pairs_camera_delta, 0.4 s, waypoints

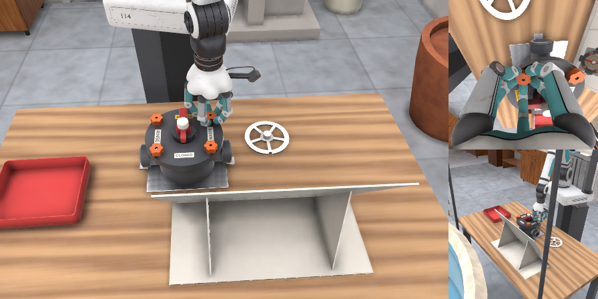R -34 -84 858, -1 65 76, -81 44 -39, 21, tips 0 -18 145, 19 -5 146, 12 16 146, -10 14 146, -17 -6 146. Camera 724, 1 -65 -76

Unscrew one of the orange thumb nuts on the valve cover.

position x=+1 y=-2 z=-1 rotation rx=+0.4 ry=-31.7 rz=-37.1 grip=-15 thumb thumb_x=+0 thumb_y=+19 thumb_z=-12 index index_x=-28 index_y=+8 index_z=-19 middle middle_x=-18 middle_y=-25 middle_z=-20 ring ring_x=+16 ring_y=-22 ring_z=-19 little little_x=+25 little_y=+11 little_z=-18
